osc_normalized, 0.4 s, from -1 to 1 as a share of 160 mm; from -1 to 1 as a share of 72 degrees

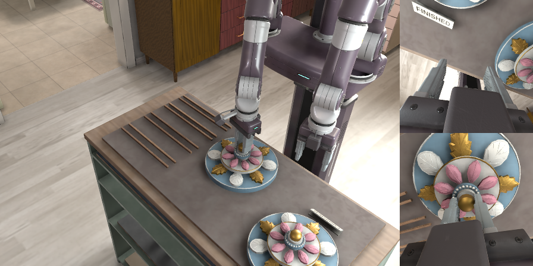R 408 56 973, -1 -1 -100, 16 99 -1, 28. L 361 272 1034, 0 0 -100, 25 -97 0, 67. Base. Camera 1132 649 1834, -51 -56 -66, -74 67 0

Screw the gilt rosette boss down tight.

[0.000, 0.000, 0.000, -0.005, -0.008, -0.626, 0.52, 0.000, 0.000, 0.000, 0.000, 0.000, 0.000, -0.42, 0.000, 0.000, 0.000]
